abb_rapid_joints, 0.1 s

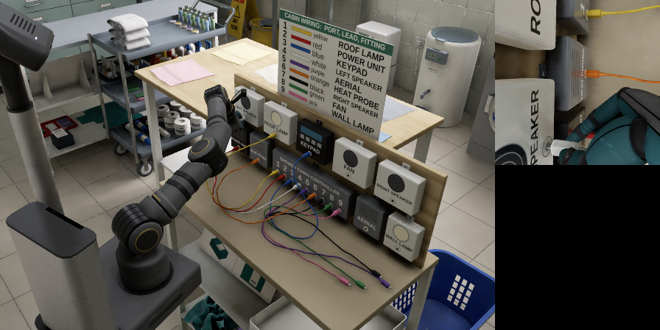R joints 18 66 78 59 94 -63 13, 709 143 210, 88 34 -32, -19 -37 -91, 0, tips 12 33 103, 13 51 105, 5 38 53. Torso joints 573. Base. Camera -546 -762 1054, 68 48 -56, 57 -82 -1
MoveAbsJ [18.1,66.0,77.9,59.3,94.4,-63.1,13.2], vmax, fine, tool0;
g_MoveTo 0.0;
Set_thumb [12.4,33.1,102.9];
Set_index [13.2,50.8,105.5];
Set_middle [5.1,37.9,53.4];
Set_torso [573.0];
Set_base [0.0,0.0,0.0];

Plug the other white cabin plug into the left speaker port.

MoveAbsJ [16.2,66.8,78.0,55.2,95.1,-64.4,11.1], vmax, fine, tool0;
Set_thumb [17.5,58.8,89.0];
Set_index [19.1,20.1,88.7];
Set_middle [5.0,37.9,53.3];
Set_base [0.1,-0.1,0.0];
